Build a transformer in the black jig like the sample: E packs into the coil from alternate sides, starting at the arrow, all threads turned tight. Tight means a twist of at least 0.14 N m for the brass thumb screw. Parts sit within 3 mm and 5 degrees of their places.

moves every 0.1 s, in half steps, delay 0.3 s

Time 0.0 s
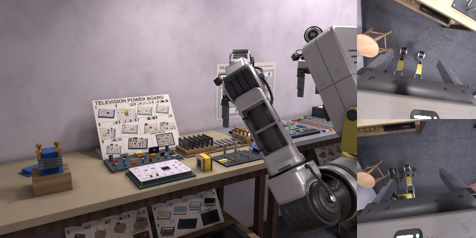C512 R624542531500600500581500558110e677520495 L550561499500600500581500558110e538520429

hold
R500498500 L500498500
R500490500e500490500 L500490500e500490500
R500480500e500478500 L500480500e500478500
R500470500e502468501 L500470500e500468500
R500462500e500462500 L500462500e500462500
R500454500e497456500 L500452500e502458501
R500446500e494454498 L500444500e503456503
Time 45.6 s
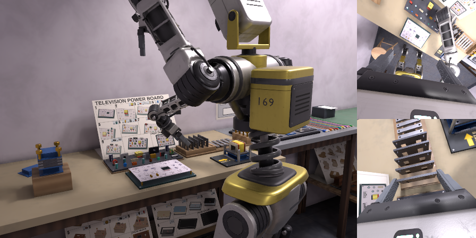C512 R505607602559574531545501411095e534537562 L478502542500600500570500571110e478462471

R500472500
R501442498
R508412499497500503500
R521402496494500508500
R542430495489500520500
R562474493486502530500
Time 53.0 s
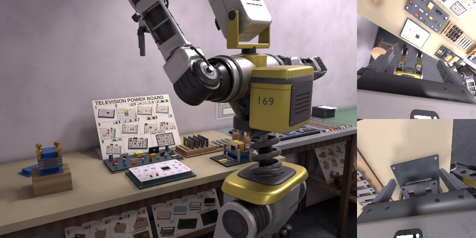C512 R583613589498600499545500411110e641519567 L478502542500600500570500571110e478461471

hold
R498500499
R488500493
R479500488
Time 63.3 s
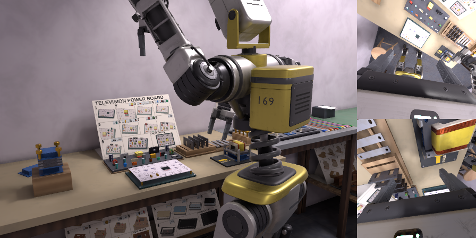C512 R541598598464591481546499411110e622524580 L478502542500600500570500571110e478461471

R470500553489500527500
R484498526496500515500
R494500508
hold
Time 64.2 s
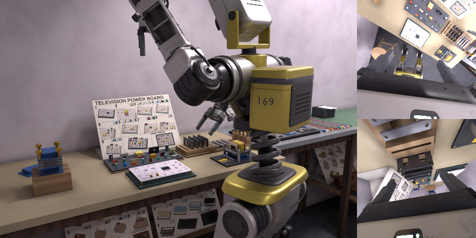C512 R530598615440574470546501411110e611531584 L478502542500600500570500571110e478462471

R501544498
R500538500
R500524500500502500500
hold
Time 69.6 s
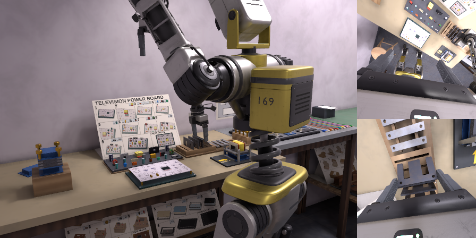C512 R527606612511599506545500411096e585525588 L478502542500600500570500571110e478461471

R502472501
R505444497501500498500
R514426473504500488500
R524432442510500475500e503458503
R533460414517500463500e479468501 Le498498499
R538492392522500454500e453484498
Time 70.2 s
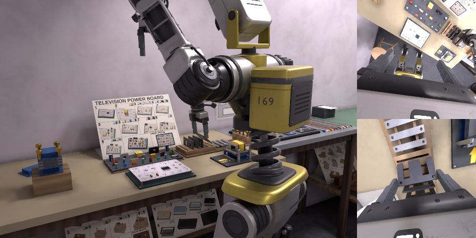C512 R528599611512599506545500411096e587521589 L478502542500600500570500571110e478461471

R543508383523500449500
R541510382523500449500
R539516391520500452500e403516483
R534526407518500458500e404522476
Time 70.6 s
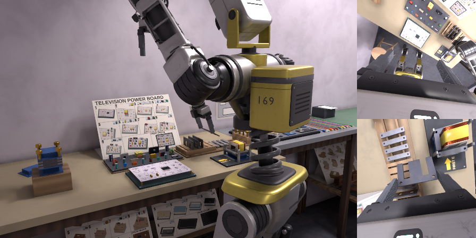C512 R535593592538590520545500411096e579517588 L478503542500600500570500571110e478462471

R528544440513500472500e426532477
R518558471507500485500
R512560492
R508552499
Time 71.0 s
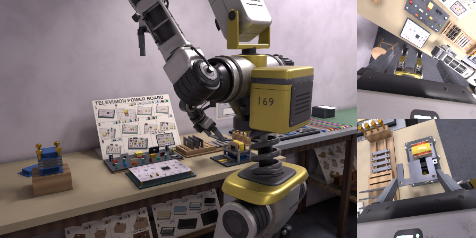C512 R543596573562572531545500411096e565520585 L478502542500600500570500571110e478461471

R504532501
hold
hold
hold
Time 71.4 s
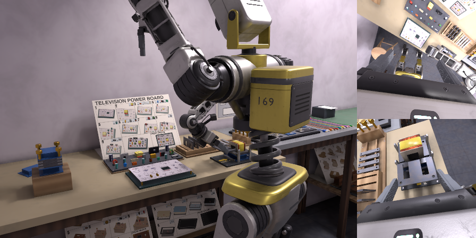C512 R546608570566567533545500411096e559528582 L478502542500600500570500571110e478462471

R502500501
R506502502501500498500
R510502503503500497500
R512502504
R511502506500500497500
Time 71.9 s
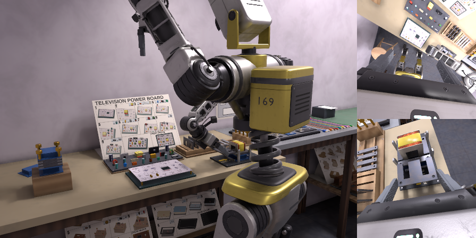C512 R546609570566567534545500411096e559529582 L478502542500600500570500571110e478462471

R511502506
R511500506
R510498503
R509498505
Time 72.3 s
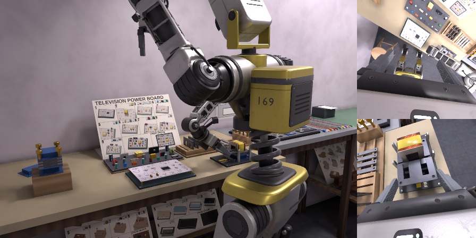C512 R549610571567566534545500411096e560529582 L478502542500600500570500571110e478462471

R511500506
R511500506
R510498503
R510498503
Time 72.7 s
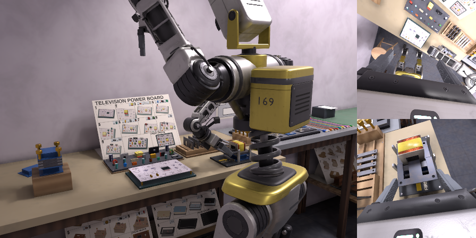C512 R551610572567566534545500411096e562529583 L478502542500600500570500571110e477462471

R511498506
R511500506
R511500506
R512500504
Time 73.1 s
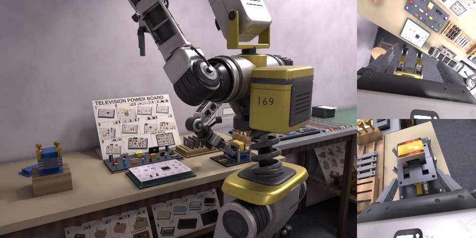C512 R553610573567566534545500411096e564528584 L478502542500600500570500571110e477462471

R512498504
R509498505
R507500503
hold
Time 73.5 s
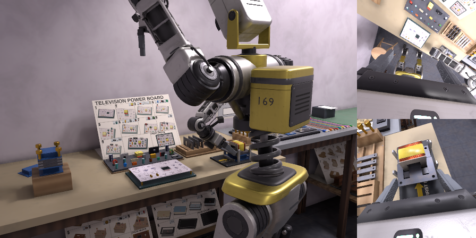C512 R555610575567566534545500411096e566528585 L478502542500600500570500571110e477462471

hold
R500500500500500500514
hold
hold
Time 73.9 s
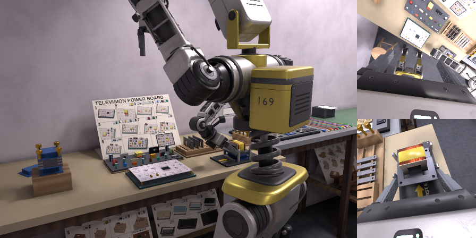C512 R557610575567566534545500411096e567528585 L478502542500600500570500571110e477462471

hold
hold
R498502499497500507500
R494504498491500521500
R491506495485500534500
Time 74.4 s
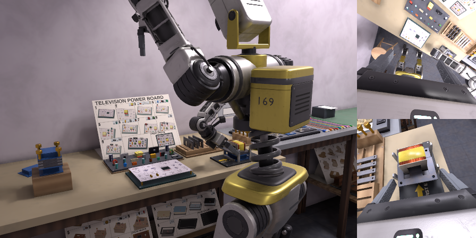C512 R557610575567566534545500411110e567528585 L478502542500600500570500571110e477462471

R487508494479500545500
R485508493475500550500
R483508492476500552500
R482506491476500552500
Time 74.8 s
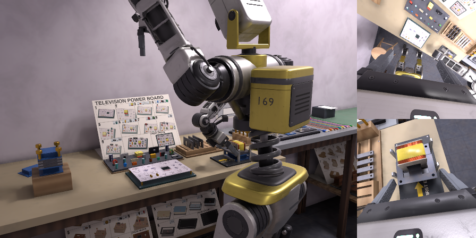C512 R556611575558576529545500411110e574525587 L478502542500600500570500571110e477462471

R481504492476500552500
R484502495479500545500
R488502496484500533500
R494504495489500520500
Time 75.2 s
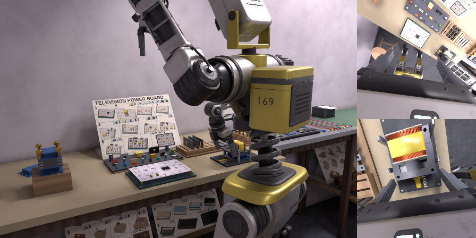C512 R552613573525596513545500411110e596522588 L478502542500600500570500571110e477462471

R500508497497500507460
R502508501
hold
R500502500
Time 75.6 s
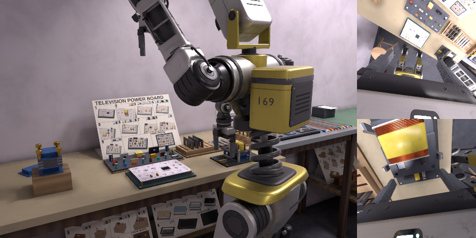C512 R550613572500600500545500411110e611523585 L478502542500600500570500571110e477462471

hold
R507500503
R519500508
R525500510
R522500510
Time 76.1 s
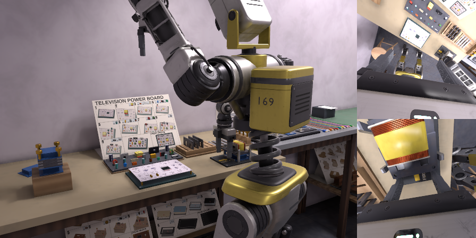C512 R550614572500600500545500411070e611523585 L478502542500600500570500571110e477462471

R518500509
R512500507
R509500505
hold
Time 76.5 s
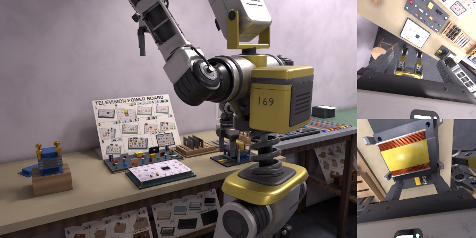C512 R554614574500600500545500411070e616523584 L478502542500600500570500571110e478462471

hold
R496474499
R490446502
R484420513
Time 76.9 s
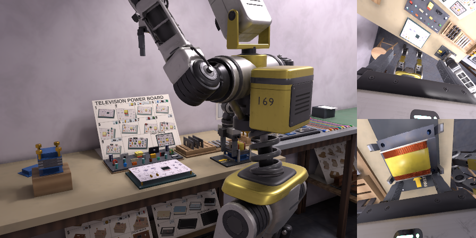C512 R556614575500600500545500411070e618523583 L478502542500600500570500571110e478462471

R488414534
R500442570
R514480604
R523502621
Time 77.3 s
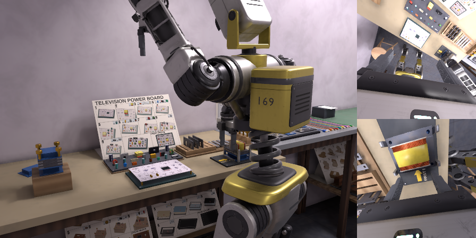C512 R554604576500600501545501411070e620520582 L478502542500600500570500571110e478462471

R526510624500500500540
R529518621
R531528618
R536540611
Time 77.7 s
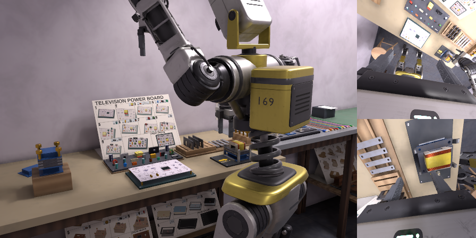C512 R556597595500600500545500411070e622518581 L478502542500600500570500571110e478462471

R537546604
R530540584
R520530558e467510512
R510516529e477502510
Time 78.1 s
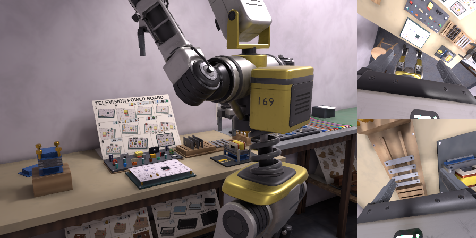C512 R562603620500600500545500411110e617520583 L478502542500600500570500571110e478462471

Re492500504
hold
hold
R500518500500500500500
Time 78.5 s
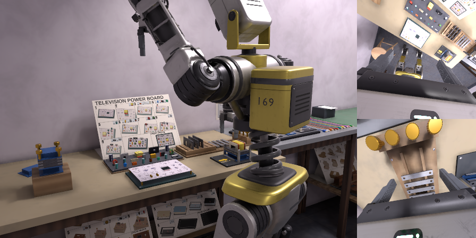C512 R566609633500600500545500411110e610522585 L478502542500600500570500571110e478461471

R500536500
R498544499
R497538500
R500524500
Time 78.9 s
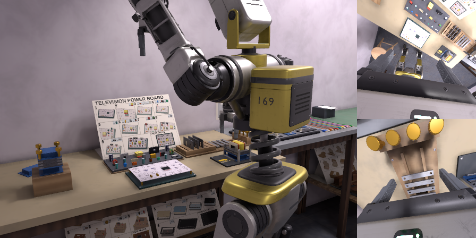C512 R566610633500600500545500411110e610523586 L478502542500600500570500571110e477461471

hold
hold
R500500500500500500476
R500500500
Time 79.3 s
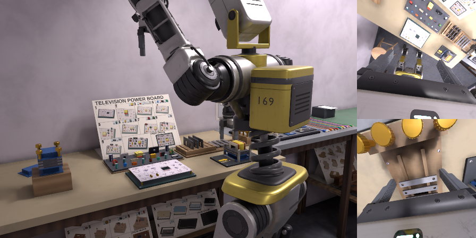C512 R566618633500600500545500411110e607527586 L478502542500600500570500571110e477461471

hold
hold
hold
hold
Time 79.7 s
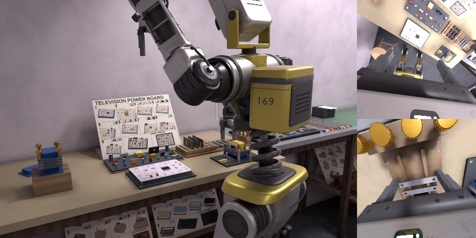C512 R566618633500600500545500411095e607527586 L478502542500600500570500571110e477461471

R500472500
R501444496
R507426472
R517428444
R526452413
R532482390
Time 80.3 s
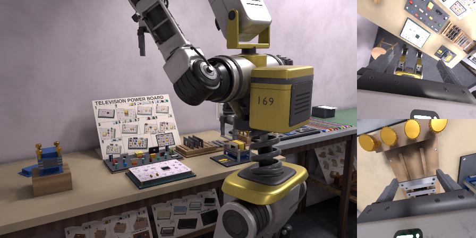C512 R566610632500600500545500411095e609524586 L478502542500600500570500571110e477461471

R537500378
R535502380
R529504390
R518504407
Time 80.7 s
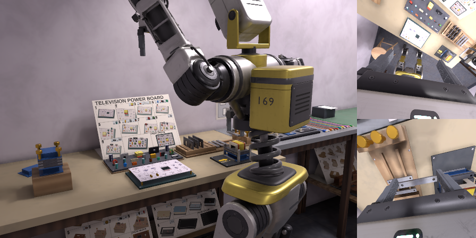C512 R573602610500600501545501411095e631520575 L478502542500600500570500571110e477462471

R508506427
R498508445
R498506468
hold
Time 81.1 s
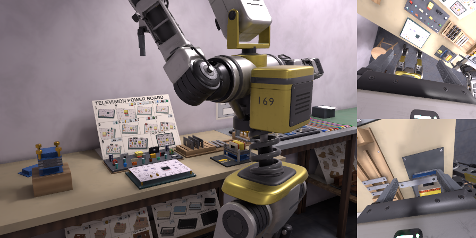C512 R578603592500600501545501411095e640520568 L478502542500600500570500571110e477462471

hold
hold
hold
R496514499
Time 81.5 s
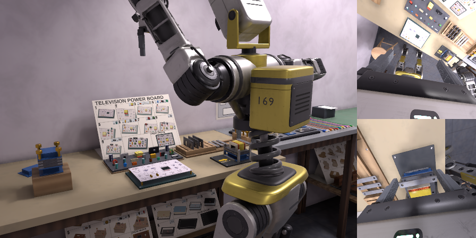C512 R578604586500600500545500411095e642520566 L478502542500600500570500571110e477462471

R494528498
R496536499
R497532500
R500520500
hold
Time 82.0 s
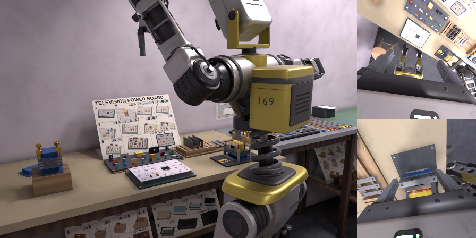C512 R577607586500600500545500411095e640520568 L478502542500600500570500571110e477461471

hold
hold
R500502500500500500515
hold
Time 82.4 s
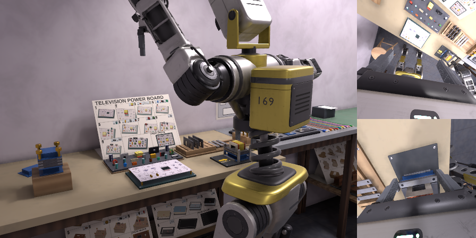C512 R577611586500600500545500411095e638521570 L478502542500600500570500571110e477461471

hold
hold
hold
hold
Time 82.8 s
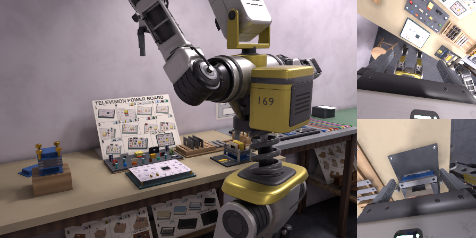C512 R577611586500600500545500411110e638521570 L478502542500600500570500571110e477462471

R502476501
R501450506
R484434513502500494500
R459434519504500488500
R427454526509500482500e423494567
R407478533512500476500e380488588
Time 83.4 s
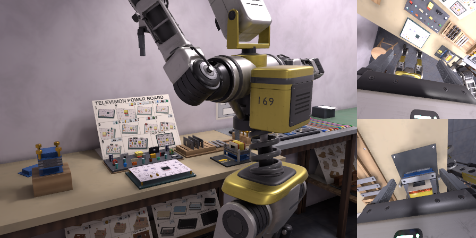C512 R577604587500600500545500411110e640520568 L478502542500600500570500571110e477461471

R396492537513500474500e354486585
R393494537513500474500e345490565
R393494534513500472500e334492546
R392498531514500470500
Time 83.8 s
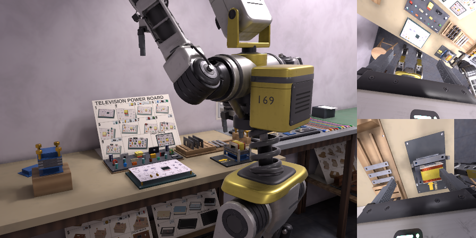C512 R561596592515599507545500411110e625519579 L478502542500600500570500571110e477461471

R392504531515498469500
R394510530515498469500
R401512528517498470500
R409512524515498471500
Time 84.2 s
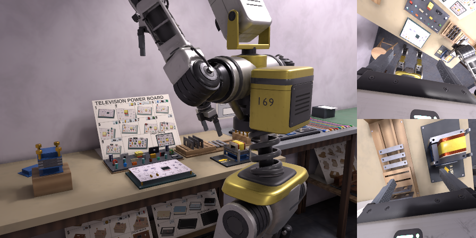C512 R535596600538591518545499411110e581518589 L478502542500600500570500571110e478462471

R424510521513498474500
R441508516511500480500
R464506510507500488500
R485504506504498495500
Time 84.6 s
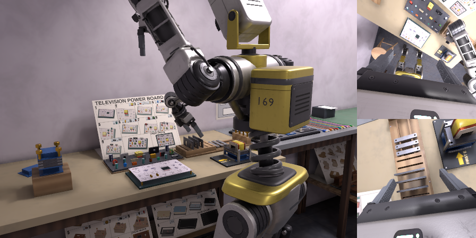C512 R518598604554580527545499411110e557523582 L478502542500600500570500571110e478462471

hold
hold
R500502500
R500518500
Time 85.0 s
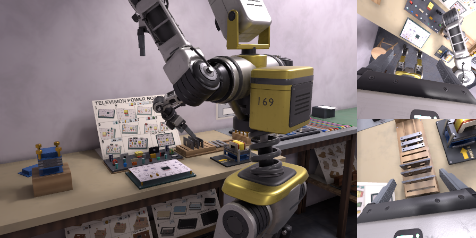C512 R511599605560574530545500411110e542529572 L478502542500600500570500571110e478462471

R500534500
R500542500
R500538500
R501524498
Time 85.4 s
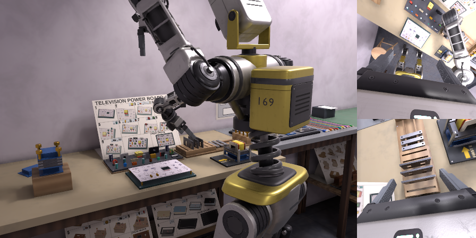C512 R511601605560574530545500411110e542530572 L478502542500600500570500571110e478462471

hold
hold
hold
R499500502502500501476
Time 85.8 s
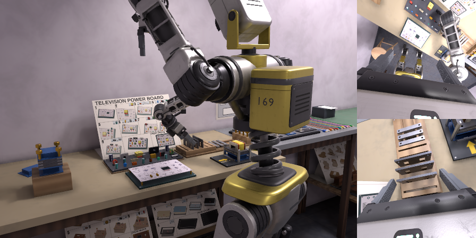C512 R511607605560574530545500411110e540535569 L478502542500600500570500571110e478462471

hold
R500500500
hold
hold
hold
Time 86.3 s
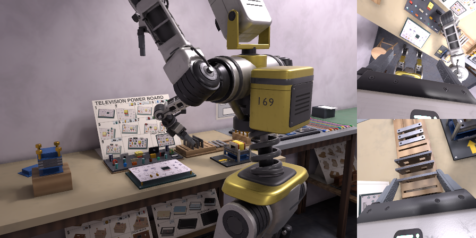C512 R511607605559574531545501411095e541535569 L478502542500600500570500571110e478462471

R500470500
R503440500499500502500
R511408499496500505500
R527400496493500512500
R550434492487502526500
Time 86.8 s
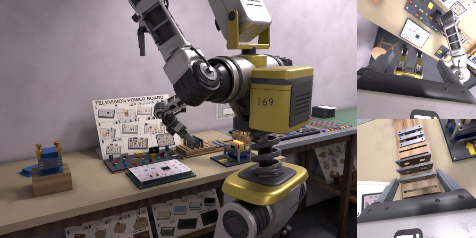C512 R511603606559574531546501411096e541533570 L478502542500600500570500571110e478462471

R573480487481502536500e638450558
R587508485479500542500e661468545
R595514481475500547500
R603516478473502553500
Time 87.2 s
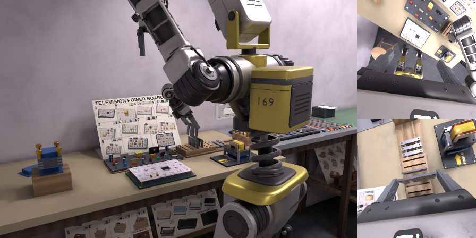C512 R519588604548584525545500411096e556519582 L478502542500600500570500571110e478462471

R604514476473502555500
R604512476473500555500
R607512476472500557500
R614510476471500559500
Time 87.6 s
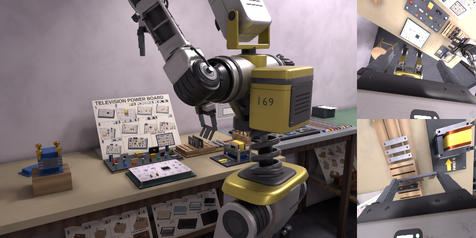C512 R539591601515598508545500411096e594515589 L478502542500600500570500571110e477462471

R618508477471500559500
R617506479471500559500
R612508480472500557500e569510412
R604512479473500555500e543518434
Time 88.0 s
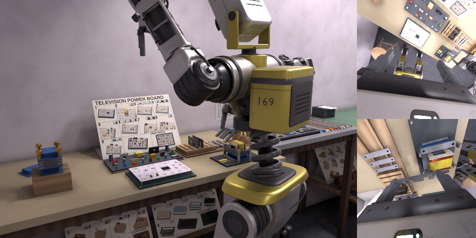C512 R562593596474596486545500411096e634520573 L478502542500600500570500571110e477462471

R575528483480500543500e516512474
R538548487490498525500e489498517
R510560490497498510500e476492540
R497556495e470494543
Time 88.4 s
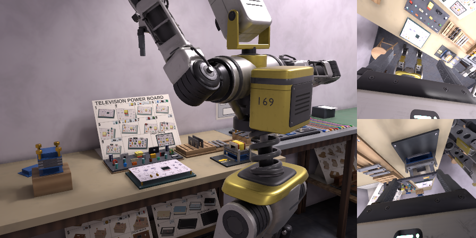C512 R586596593439573469545499410096e651522555 L478502542500600500570500571110e478462471

R495536496
R497512500500500500500
hold
hold
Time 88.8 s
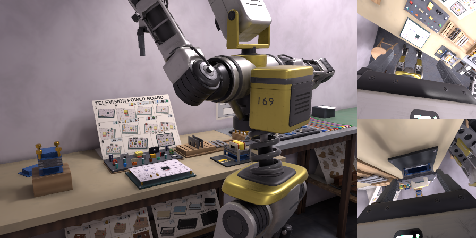C512 R588607591434567467545500411096e647521560 L478502542500600500570500571110e477462471

hold
R497500497499500502500
R493502497
R491504495499500502500
R489502494
